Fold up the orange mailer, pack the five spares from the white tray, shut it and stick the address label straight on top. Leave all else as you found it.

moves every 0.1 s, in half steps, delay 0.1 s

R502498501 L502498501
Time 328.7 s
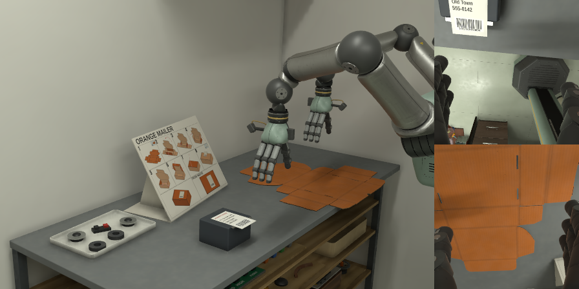C516 R597627741501600499441500419126t500425645i523574647m500574647r477574647e670536750 L542625628500600501559499580126t500576645i523426647m500426647r477426647e581533565

B500498494
B500495479
R506500502 B500491463
B500489454
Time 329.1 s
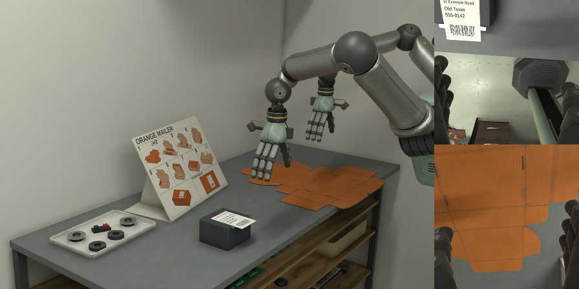C516 R601627745501600500438500422126t500425645i523574647m500574647r477574647e673536751 L542625634501600501563499578126t500576645i523426647m500426647r477426647e579533569

L507496504 B501489457
B501493472
hold
hold
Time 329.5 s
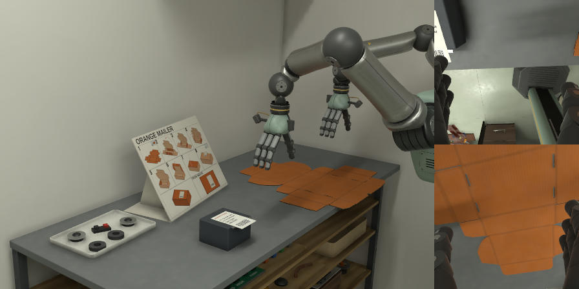C516 R617627759500600499430499429126t500425645i523574647m500574647r477574647e690536756 L547625655500600500571500571126t500576645i523426647m500426647r477426647e575532586

hold
hold
hold
hold
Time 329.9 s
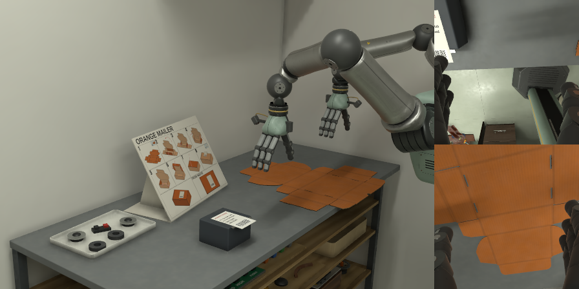C516 R616627757501600499430500429126t500425645i523574647m500574647r477574647e690536756 L546625653501600501570499571126t500576645i523426647m500426647r477426647e575533585

hold
hold
hold
hold
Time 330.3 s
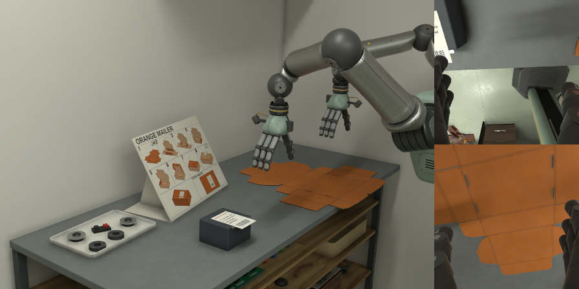C516 R616627757501600499430500429126t500425645i523574647m500574647r477574647e690536756 L546625653501600501571499571126t500576645i523426647m500426647r477426647e575533585

R520510509497498501500 L499500489503484499500
R542520520496498505500 L495504477508466496500
R562532530494496506500 L491508463510448495500
R575538535494494506500 L490510453513434494500
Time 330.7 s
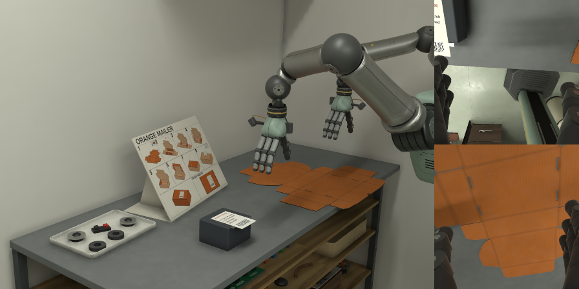C516 R622630760498600497431497428126t500425645i523574647m500574647r477574647e695538759 L544626650502600505557495582126t500576645i523426647m500426647r477426647e574535581

R583544537491494508500 L489514450514422490500e503552425
R581544537491496508500e589550543 L490518453514418488500e506554428
R584546540491496508500e591556538 L497526463514416483500e508554435
R582544539491494508500e589562531 L505536477513418479500e505562445
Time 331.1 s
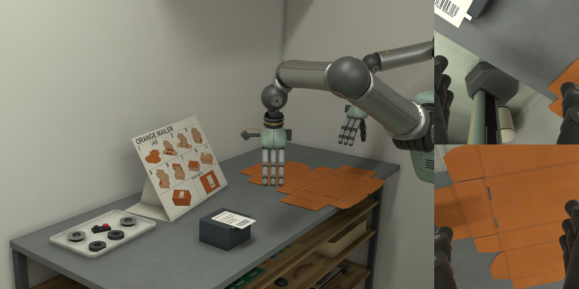C516 R639640768493599491434488426126t500425645i523574647m500574647r477574647e714546769 L542630640505598518500482598126t500576645i523426647m500426647r477426647e575547564

R581544541491494508500e589566524 L516542490513420473500e497580451
R582546539491494508500 L522546505514422469500e500570460
R580544538494494506500 L532550525512422462500e495564475
R575540535494496506500 L543550543510424457500e483584488
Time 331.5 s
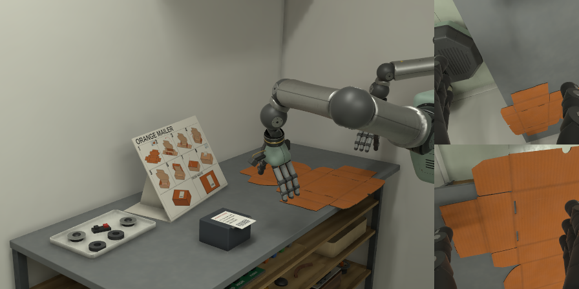C516 R656650776487598483439479424126t500425645i523574647m500574647r477574647e734560774 L545639640511594533440480577126t500576645i523426647m500426647r477426647e576563553

R558532527494498504500e552548500 L555550564505428453500e467614504
R541522517495498503500 L563544577503432453500e462644521
R522512509497498501500 L560534574499446458500e464658539
L552520565497462465500e468624553
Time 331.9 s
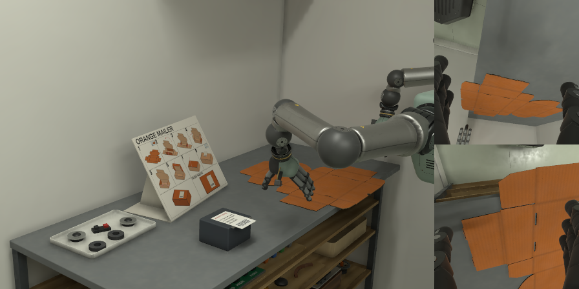C516 R668657782484596479441474423126t500425645i523574647m500574647r477574647e747569773 L557649655523586546406506535126t500576645i523426647m500426647r477426647e570587553

L553512563495468469500e472578554
L567512572490466467500e470554562
R503498499 L582510585484460465500e465546577
L593504591477458467500e458534598
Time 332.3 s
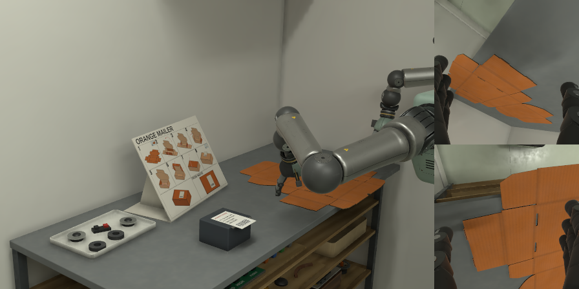C516 R668657781484597479442474423126t500425645i523574647m500574647r477574647e747570773 L570653671532582547405532508126t500576645i523426647m500426647r477426647e564607564

L598502588471458467500e456516612
L594500579466452476500e457496627
L590502567459444485500e461476639
L574506545457440497500e470454639
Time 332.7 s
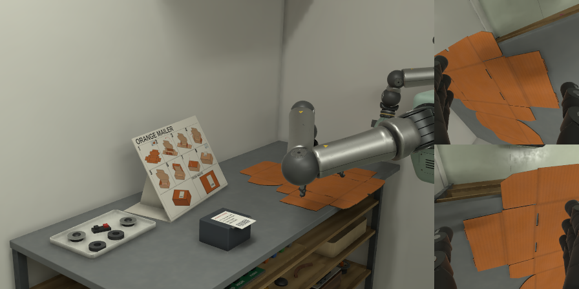C516 R668657782484597479441474423126t500425645i523574647m500574647r477574647e748569773 L591654689534586539418547467126t500576645i523426647m500426647r477426647e554610589

L551508525458442507500e480428628
L530506512468454509500e491420600
L518504504477466507500e499438573
L509502499488480505500e502466540
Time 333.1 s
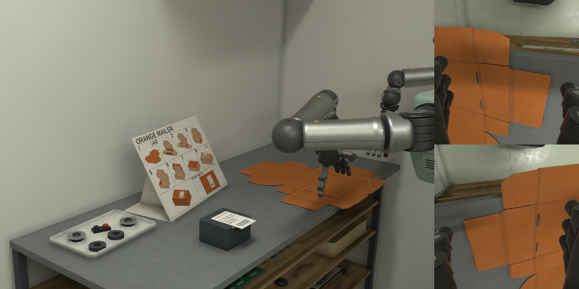C516 R668657782484596479442474423126t500425645i523574647m500574647r477574647e748570773 L601656695518596523438530428126t500576645i523426647m500426647r477426647e549597616

hold
hold
L499498497
hold
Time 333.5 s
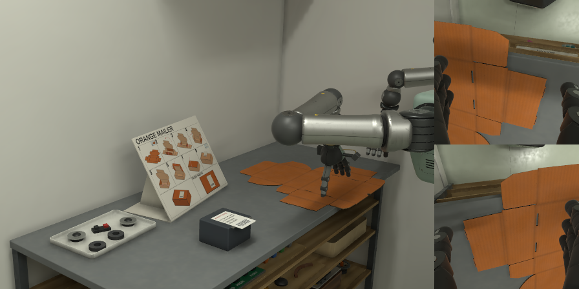C516 R668657782484597479442474423126t500425645i523574647m500574647r477574647e748569773 L602656695516597521442526423126t500576645i523426647m500426647r477426647e550592621

hold
hold
R501496496 L501498496
hold
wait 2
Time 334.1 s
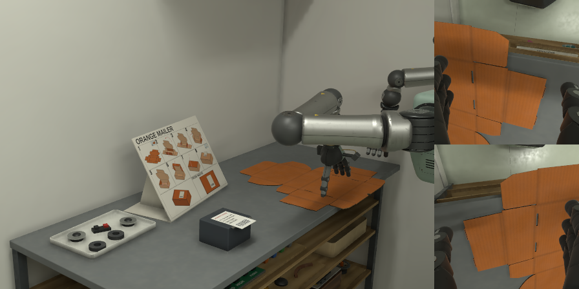C516 R668656782484596479442474423126t500425645i523574647m500574647r477574647e748569773 L602656695516596521442526423126t500576645i523426647m500426647r477426647e550592620

Lt500497502i500502501m500502501r500502501
Lt500478508i500508504m500508504r500508504
Lt500444510i500530509m500530509r500530509
Lt500415499i500553509m500553509r500553509
Lt500406480i500553505m500553505r500553505
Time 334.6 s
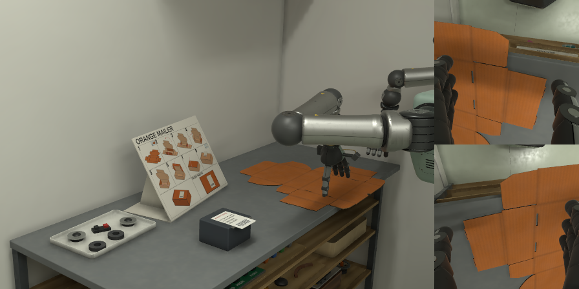C516 R668656782484596479442474423126t500425645i523574647m500574647r477574647e748569773 L602656695516596521442526423103t500557652i523436651m500436651r477436651e550592620

Li500534501m500534501r500534501
hold
Lt500485491i500506499m500513498r500506499
Lt500490493i500507494m500522493r500507494
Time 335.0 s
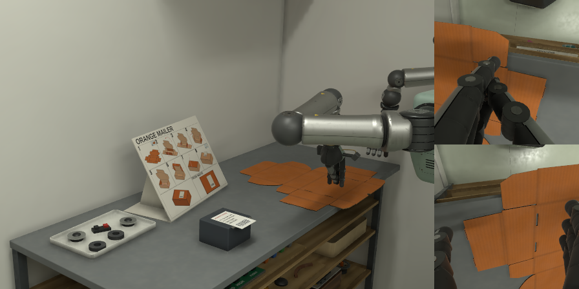C516 R668656782484596479442474423126t500425645i523574647m500574647r477574647e748569773 L602656695516596521442526423000t500481644i523485657m500471658r477485657e550592620

Lt500503498i500508479m500523479r500508479
Lt500515500i500504462m500519461r500504462
Lt500517500i500496460m500513457r500496460
Lt500516502i500492477m500514463r500492477
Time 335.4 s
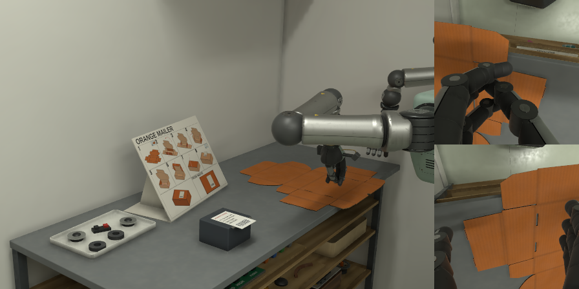C516 R668656782484596479442474423126t500425645i523574647m500574647r477574647e748569773 L602656695516596521442526423000t500483642i523498635m500473647r477498635e550592620

Lt500507499m500506481
Lt500507500i500495497r500495497
Lt500505501i500497497m500500497r500497497
Rt500503501i500499501m500499501r500499501 Lt500503501m500501497
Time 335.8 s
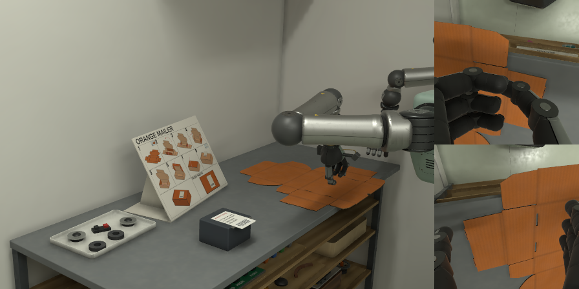C516 R668656782484596479442474423126t500425645i523574647m500574647r477574647e748569773 L602656695516596521442526423000t500498643i523490611m500486612r477490611e550592620

Rt500522508i500492504m500492504r500492504 Lt500501501
Rt500556510i500470509m500470509r500470509 Lm500501499
Rt500585499i500448509m500448509r500448509
Rt500595479i500448505m500448505r500448505
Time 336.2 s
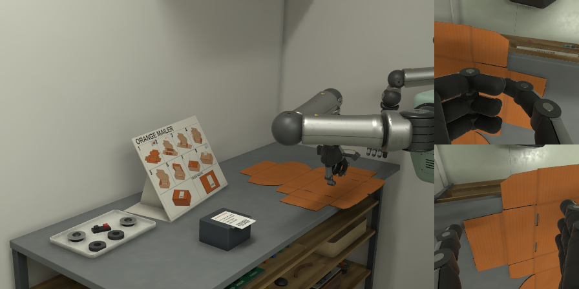C516 R668656782484596479442474423103t500443652i523564651m500564651r477564651e748569773 L602656695516596521442526423000t500501644i523489609m500487609r477489609e550592620

Rt500569476i500466501m500466501r500466501 Lt500499501m500501499
hold
Rt500515491i500493499m500486498r500493499
Rt500508493i500493494m500478493r500493494 Lm500501500
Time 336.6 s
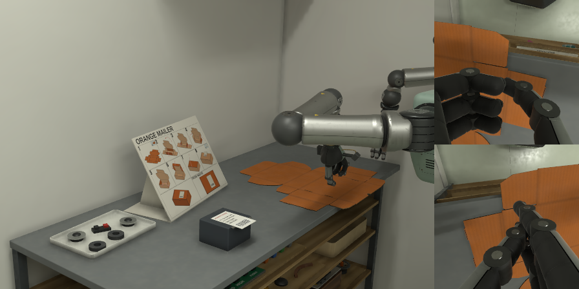C516 R668656782484596479442474423000t500520644i523516657m500531658r477516657e748569773 L602656695516596521442526423000t500501645i523489609m500488608r477489609e550592620

Rt500496498i500492479m500476479r500492479
Rt500484501i500496462m500478461r500496462
Rt500481500i500505461m500487459r500505461
Rt500481503i500508477m500486463r500508477
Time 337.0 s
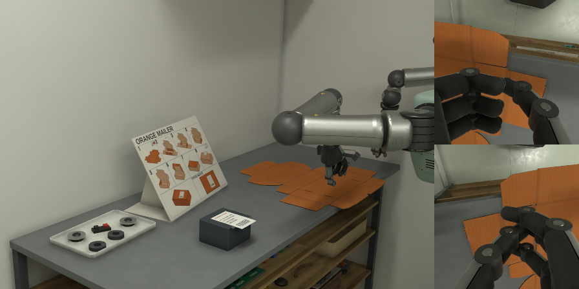C516 R668656782484596479442474423000t500517641i523502635m500527647r477502635e748569773 L602656695516596521442526423000t500500645i523489609m500489608r477489609e550592620

Rt500490501m500493478
Rt500494500i500504497r500504497
Rt500498500i500502496m500500497r500502496
R500508500499500502500 L499508497
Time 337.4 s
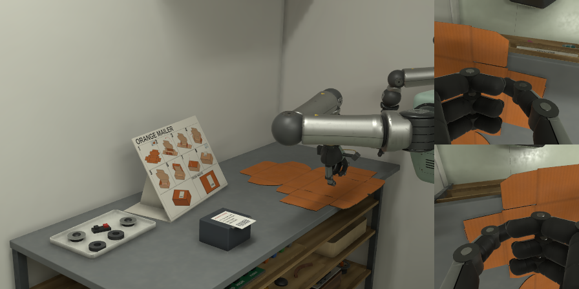C516 R668656782484596479442474423000t500500644i523510611m500513611r477510611e748569773 L602656695516596521442526423000t500500645i523489609m500489608r477489609e550592620

R501528504494500504500t500500501 L495530496506500496500e497506476
R502552507491500508500m500499499e499536508 L492552498509500492500e495510458
R501568509489500509500e499552510 L490568499513500492500e499528451
R501572511489500509500t500501500e495550509 L492572499513500492500e503544453
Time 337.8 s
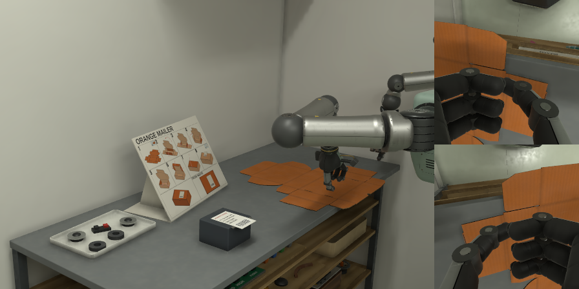C516 R668663783481595475442469424000t500499644i523511608m500513609r477511608e748573774 L601663695519595524442530424000t500500645i523489609m500489608r477489609e549594616

R501560504t500501500m500499500 L496560499508500494500e503536472
R501542498499500502500 L501544498
R499534497 L503536497
R499528497 L503528497
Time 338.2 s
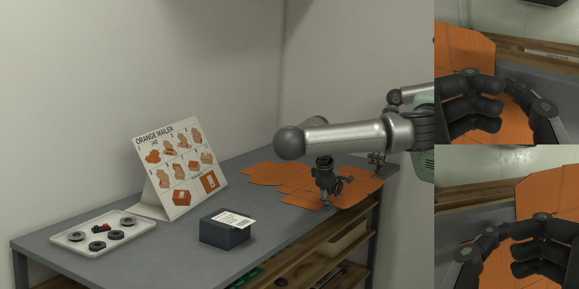C516 R668676784478593470444463426000t500499645i523511608m500512609r477511608e747581775 L600676696523593529444537426000t500500645i523489609m500489608r477489609e550601609

R501514496 L501514498
R501502498 L501510498
Rt500500501 Lt500505503
Lt500506504
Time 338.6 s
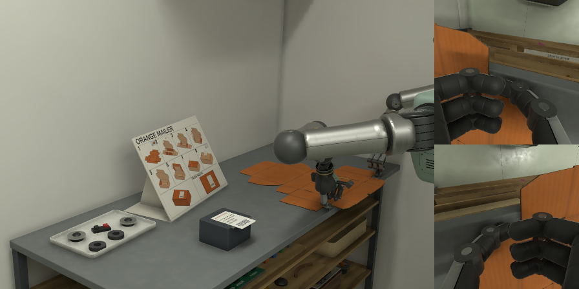C516 R668680784477593471444463426000t500500644i523511608m500511609r477511608e746582776 L600679695522593530444538426000t500495642i523489609m500489608r477489609e550603609

R500504500 Lt500507504
R501510498t500498502 Lt500508505
R499512497 Lt500509505
Lt500510505
Rt500494504 Lt500511505
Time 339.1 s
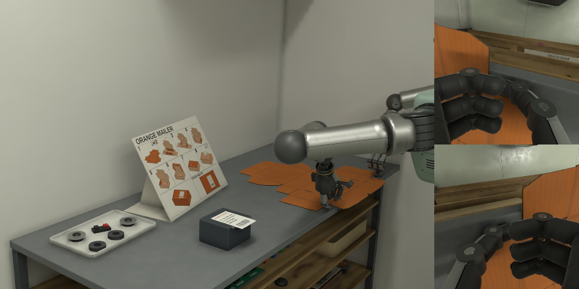C516 R668681784477593471444463426000t500504643i523511608m500511609r477511608e746583776 L600679695522593530444538426000t500496643i523489609m500489608r477489609e550603609

Rt500493504 Lt500511506
Rt500492504 Lt500512506
R496508494t500491505 L499508504t500512506
R483504493t500490505 L492506512t500513506
R470504490t500489505 L482504517t500513507
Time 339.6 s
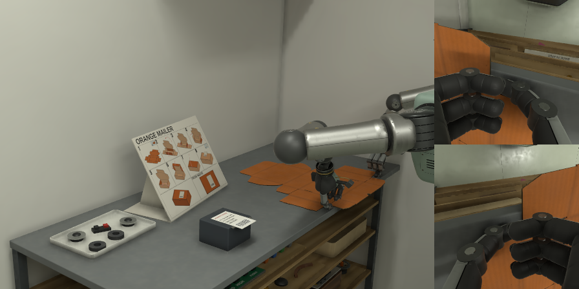C516 R667681784477593471444463426000t500504643i523511608m500511609r477511608e746583776 L600678696523593530444538427000t500497643i523489609m500489608r477489609e550603609

R461504492t500489505 L470504509t500513506
R457504490t500489505 L460506500t500513506
R453504489t500489505 L454506492t500513506
R452506491t500489505 L455506490
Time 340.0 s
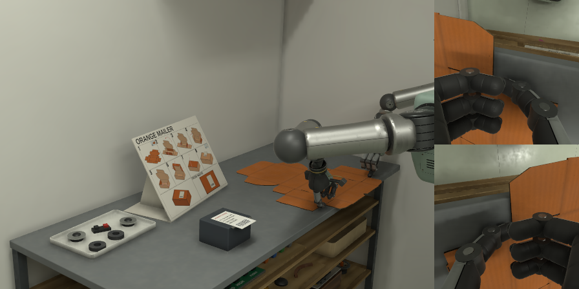C516 R659680783477593470444463426000t500501644i523511608m500511609r477511608e740582778 L593678698523593530444538427000t500499645i523489609m500489608r477489609e550602609

R452506491 L455508490t500513506
R452506491t500490505 L457508490t500513505
R457508490 L459508491t500514505
R471508491 L470506488
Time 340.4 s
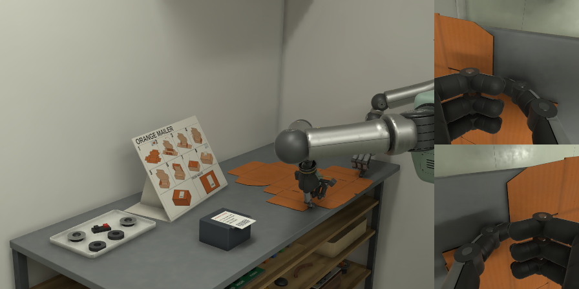C516 R650680781477593471444463426000t500499645i523511608m500511609r477511608e731582779 L585678697523592530444538427000t500499645i523489609m500489608r477489609e550601605

R502504492 L494502479
R526502492499500502500e527496496 L514502471498500499500
R539504483t500492504 L528504467t500513505
R534506479 L528506471t500512505e502498488
